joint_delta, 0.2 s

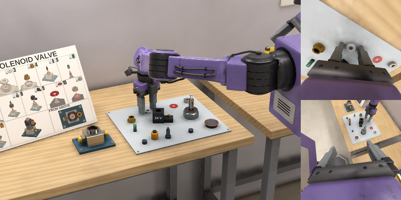R joints 133 51 77 144 97 42 -1, 304 28 1173, 19 72 -67, 98 -13 14, 94. L joints 84 49 75 62 72 84 11, 594 404 861, 0 -1 -100, 38 -92 0, 46. Torso joints 792. Base. Camera -1035 912 1782, 85 -27 -46, -31 -95 -2

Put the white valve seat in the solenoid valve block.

L500500500499500500499482 B500500500
